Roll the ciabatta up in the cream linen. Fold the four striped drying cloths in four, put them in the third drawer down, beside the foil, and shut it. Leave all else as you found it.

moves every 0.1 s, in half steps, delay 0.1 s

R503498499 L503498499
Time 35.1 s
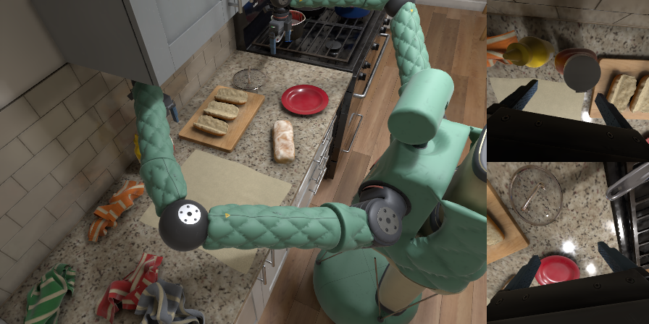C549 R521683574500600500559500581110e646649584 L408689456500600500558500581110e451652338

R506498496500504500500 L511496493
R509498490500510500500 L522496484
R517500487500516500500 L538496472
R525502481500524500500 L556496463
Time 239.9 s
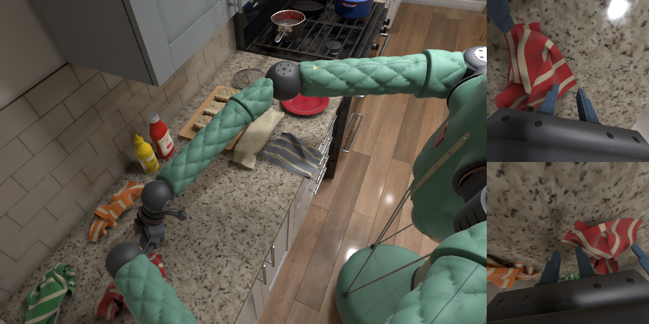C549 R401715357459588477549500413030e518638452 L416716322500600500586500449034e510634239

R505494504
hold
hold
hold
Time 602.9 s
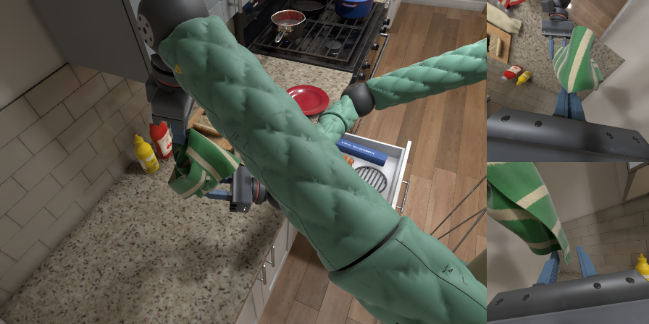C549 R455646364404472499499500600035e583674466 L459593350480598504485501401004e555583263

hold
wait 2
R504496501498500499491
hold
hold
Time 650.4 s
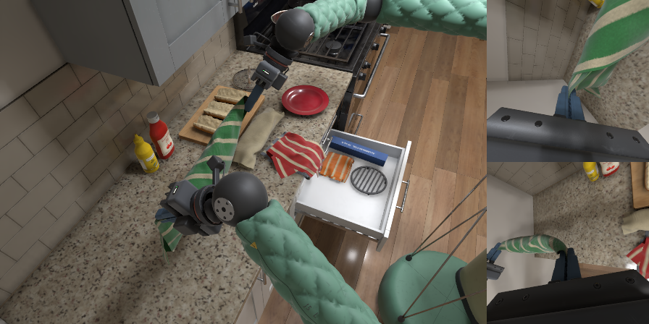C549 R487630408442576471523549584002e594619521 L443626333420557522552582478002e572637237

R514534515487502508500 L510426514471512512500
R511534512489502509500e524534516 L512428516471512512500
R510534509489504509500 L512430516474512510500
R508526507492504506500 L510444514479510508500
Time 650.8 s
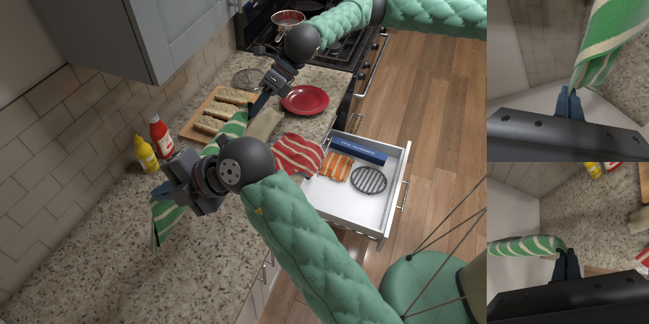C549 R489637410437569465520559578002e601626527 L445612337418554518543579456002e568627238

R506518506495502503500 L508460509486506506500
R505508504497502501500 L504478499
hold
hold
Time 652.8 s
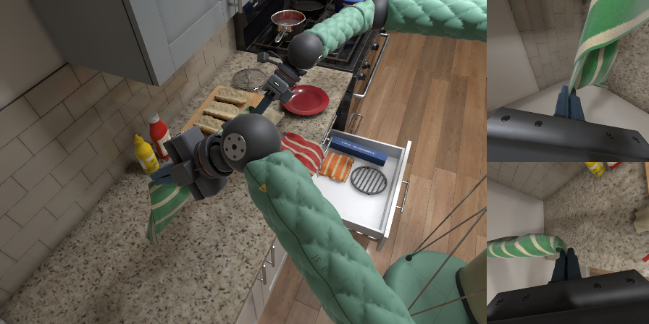C549 R490640411435566463519562576002e603629528 L446607339417553517539577449002e567624239

hold
hold
hold
hold
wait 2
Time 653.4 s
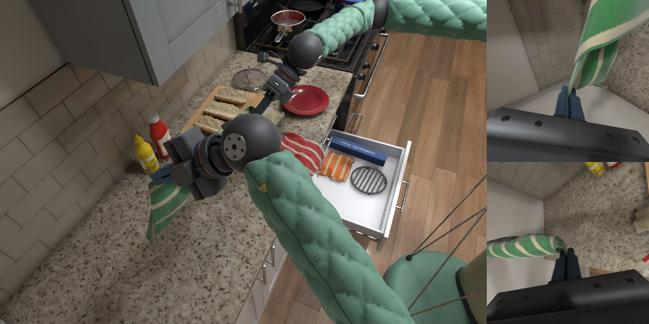C549 R490640411435566463519562576002e603629528 L446607339417553517539577449002e567624239

R501496496
R499494491
R495492488
R495492488
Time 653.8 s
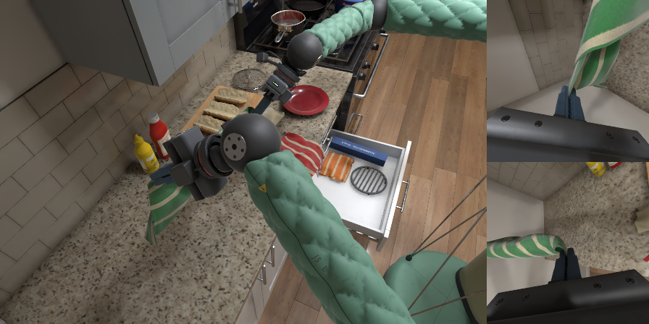C549 R489639409435566463520562576002e601629526 L446607338417553516539577449002e567624239

R499496491
hold
hold
hold
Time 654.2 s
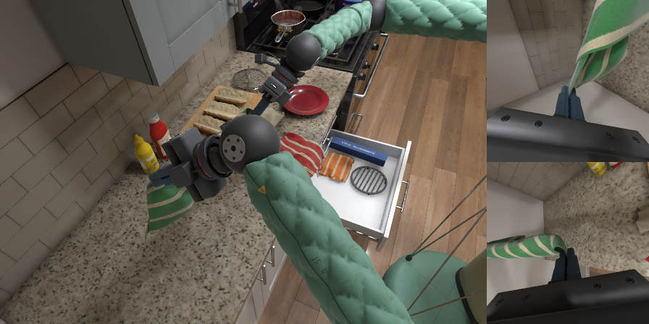C549 R488639408435567464520561577002e600628525 L446607338417553516539577450002e567624239

hold
hold
hold
hold
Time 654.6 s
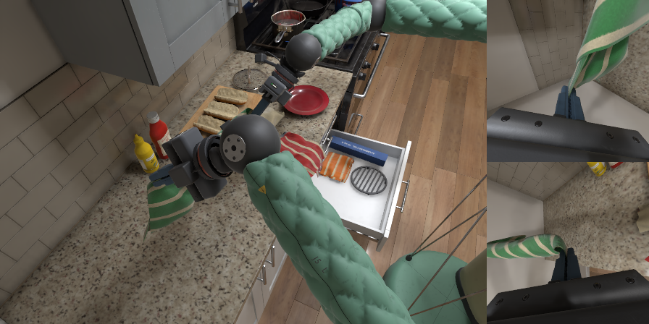C549 R488639408435567464520561577002e600628525 L446607338417553516540577450002e567624239

hold
hold
hold
hold
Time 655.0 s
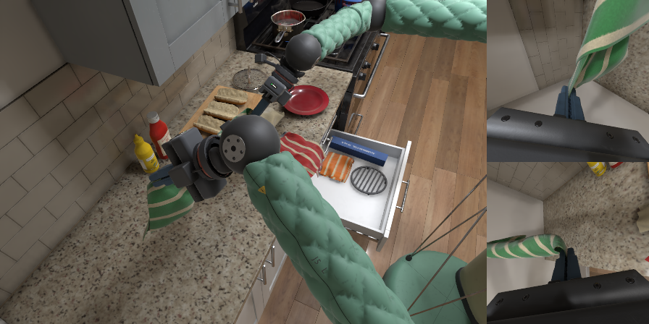C549 R488639408435567464520561577002e600628525 L446607338417553516540577450002e567624239

hold
hold
hold
hold
hold
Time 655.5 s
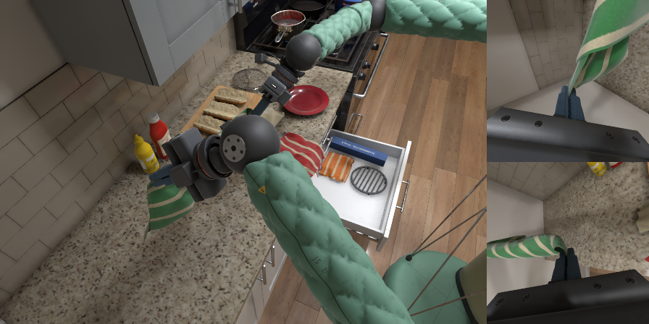C549 R488639408435567464520561577002e600628525 L446607338417553516540577450002e567624239

R502496501502500501538
hold
R504496499500500500500
hold
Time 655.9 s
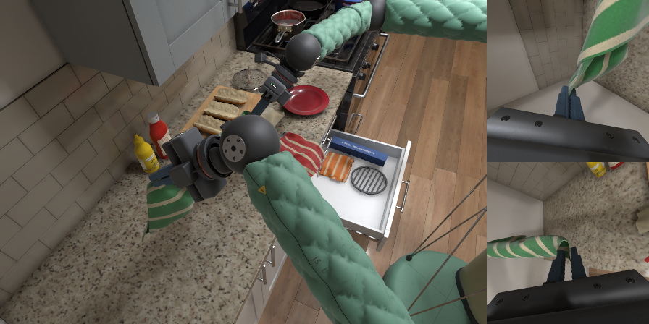C549 R488639408435567464520561577040e600628525 L445607338417553516540577450002e567624239

hold
hold
hold
hold
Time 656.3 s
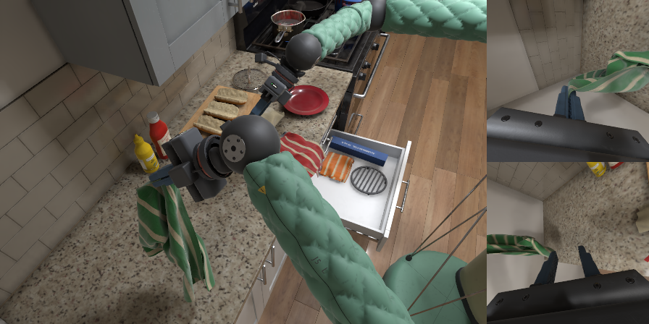C549 R488639408435567464520561577040e600628525 L445607338417553516540577450002e567624239

hold
hold
hold
hold
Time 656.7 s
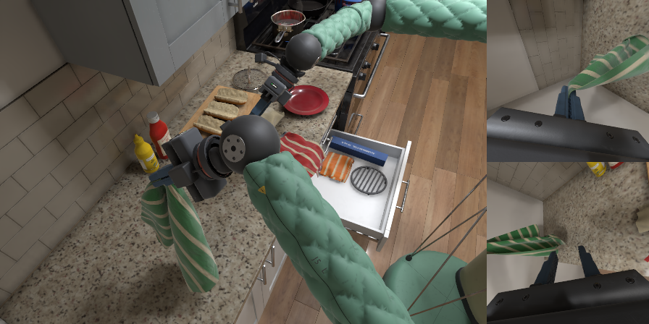C549 R488639408435567464520561577040e600628525 L445607338417553516540577450002e567624239

hold
hold
R501496496
hold
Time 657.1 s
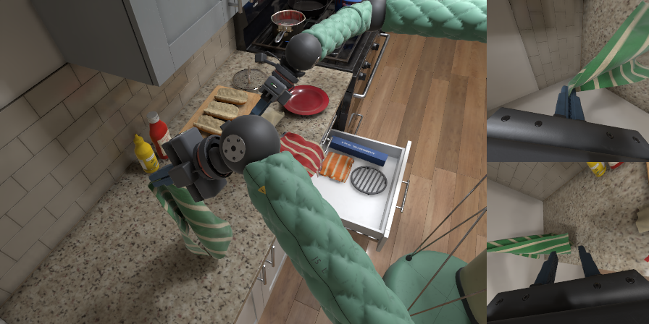C549 R488639408435567464520561577040e600628525 L446607338417553516540577450002e567624239

hold
hold
hold
hold
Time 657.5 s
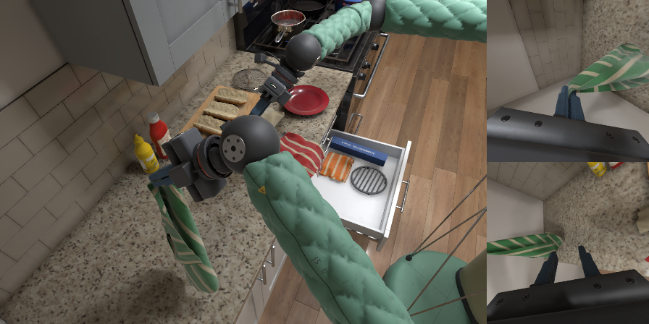C549 R488639407435567464520561577040e600628525 L445607338417553516540577450002e567624239

hold
R515496505501498504500 L502488501493502502500
R527492513503498509500 L501480504488504505500e486482517
R541490522506496514500 L501470509481506507500
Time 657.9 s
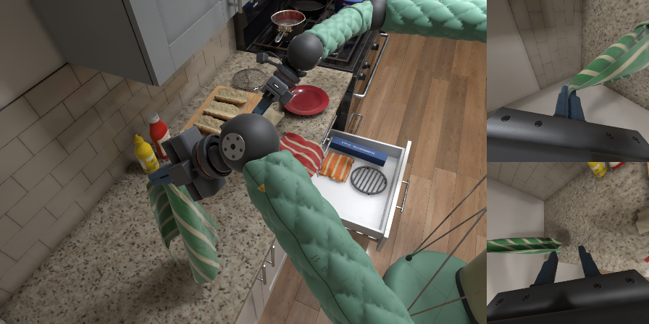C549 R490638409433565464517560578040e603629527 L445605338416553515538575446002e567622239

R552490521507494519500e536502531 L501462511474508509500
R549492510509492524500 L501462515472508510500
R540498494512492527500 L503464516474508510500
R531514481514492528500 L503470516476506509500
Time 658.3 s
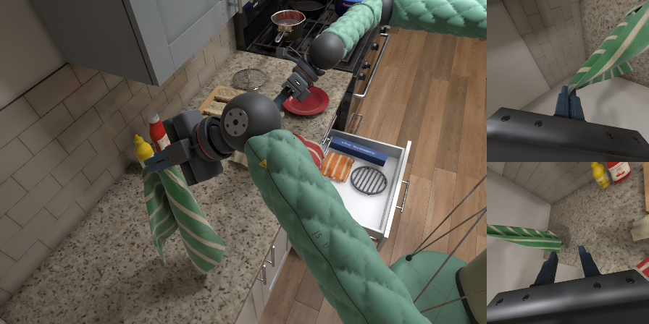C549 R500637411425555465503556583040e611629534 L445598342414549510529565430002e564614241

R524526470516492528500 L503472516479506508500
R522538465516492528500 L507474519479506506500
R522548459516492530500 L510472522479506508500
R517550459516494530500e493554475 L512476523480504508500
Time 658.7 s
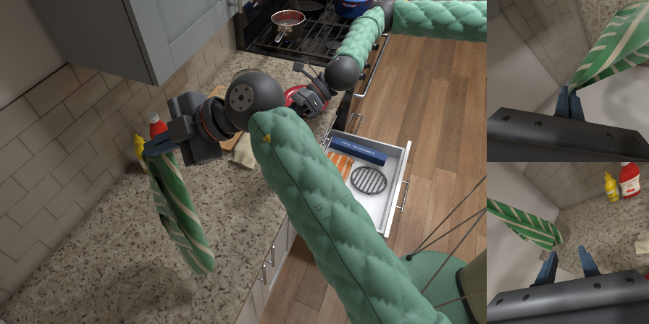C549 R505646404416542466487545588040e612639532 L446593346411546506522554419002e562609244

R513552460516494528500 L512476523481504507500
R505550464517494526500 L510480522481504507500
R501548465517496526500 L508482521481504507500
R498546461517500524500 L508484521483504507500
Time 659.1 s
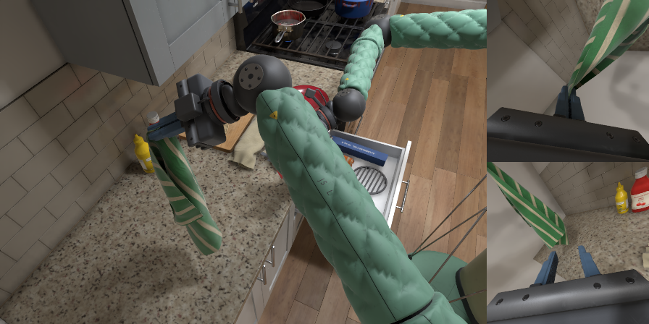C549 R506657396410529467475529592040e612651527 L447589351409541502517543411002e560605247

R493548458516500522500 L508484520484504505500
R489548455516502522500e478552451 L508486520484504505500
R487548454516502522500 L508486520483504507500
R486548451516502522500 L508488520483504507500
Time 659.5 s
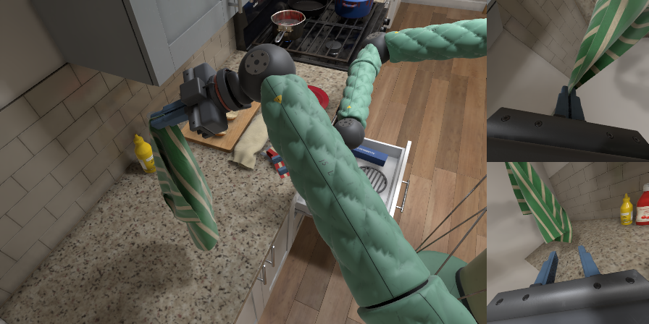C549 R503669387406517470472513595040e609663517 L448586356407537500513532406002e559601250

R484542457515500519500 L508490520486502504500
R486532464512500514500 L508492515491502503500
R491522476508500509500e485518468 L505492510492502504500
R498510487504500506500e489508482 L505494504
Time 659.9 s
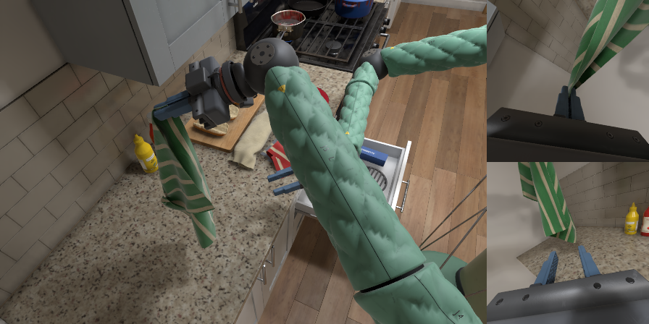C549 R499677379405509472472501596040e606670508 L449585360406534498510524404002e558599252

Re493502489
hold
hold
hold
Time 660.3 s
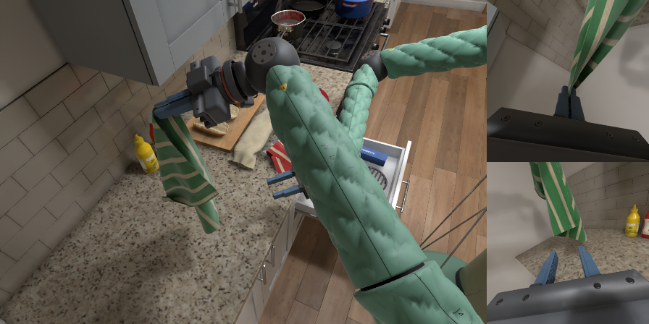C549 R499677379404509472472500596040e606671508 L449585360406534498510524403002e558599252

hold
hold
hold
hold
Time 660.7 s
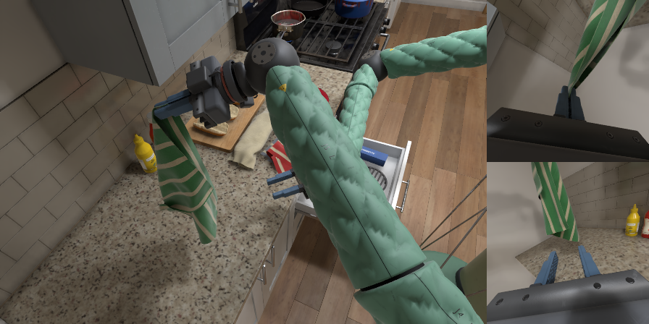C549 R499677379404509472472500596040e606671508 L449585360406534498510524403002e558599252

hold
hold
hold
hold
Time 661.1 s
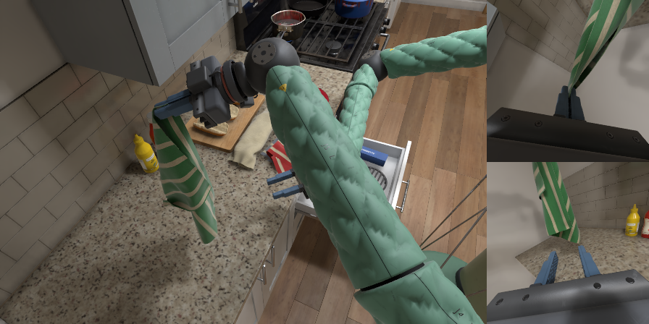C549 R499677379404509472472500596040e606670508 L449585360406534498510524403002e558599252

hold
hold
hold
hold
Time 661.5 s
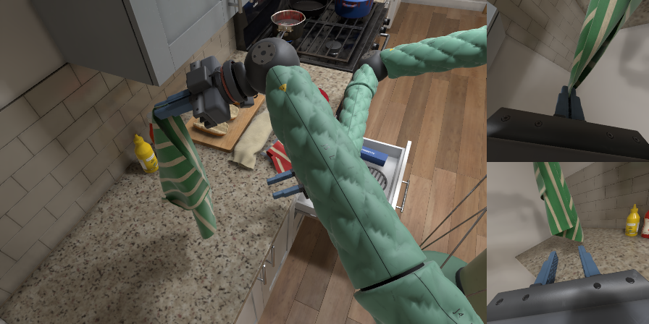C549 R499677379404509472472500596040e606670508 L449585360406534498510524403002e558599252

hold
hold
hold
hold
